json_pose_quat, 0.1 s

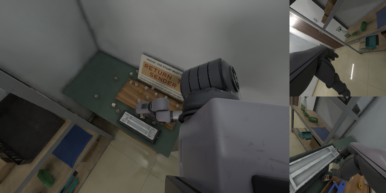R 218 -305 892, 4 0 -100, 100 -3 4, 5, tips 14 32 124, 22 60 126, 5 45 63, -12 43 55, -28 40 51. L 276 281 932, -1 34 -94, -92 -37 -12, 96, tips 15 12 123, 26 -105 124, 5 -106 125, -16 -106 122, -40 -102 103. Base. Head -83 66. Camera 167 -59 1751, 5 -40 -91, -99 -12 0
{"right": {"position": [0.218, -0.305, 0.892], "rotation": [0.014, 0.718, 0.696, 0.016], "gripper": 0.005, "thumb": [0.014, 0.032, 0.124], "index": [0.022, 0.060, 0.126], "middle": [0.005, 0.045, 0.063], "ring": [-0.012, 0.043, 0.055], "little": [-0.028, 0.040, 0.051]}, "left": {"position": [0.276, 0.281, 0.932], "rotation": [0.141, -0.821, 0.544, 0.098], "gripper": 0.096, "thumb": [0.015, 0.012, 0.123], "index": [0.026, -0.105, 0.124], "middle": [0.005, -0.106, 0.125], "ring": [-0.016, -0.106, 0.122], "little": [-0.040, -0.102, 0.103]}, "base": [0.000, 0.000, 0.000], "head": [-1.452, 1.151]}

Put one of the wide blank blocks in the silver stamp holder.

{"right": {"position": [0.207, -0.272, 0.894], "rotation": [0.008, 0.609, 0.793, 0.020], "gripper": 0.000, "thumb": [0.018, 0.046, 0.120], "index": [0.021, 0.047, 0.121], "ring": [-0.012, 0.042, 0.056], "little": [-0.027, 0.040, 0.051]}}
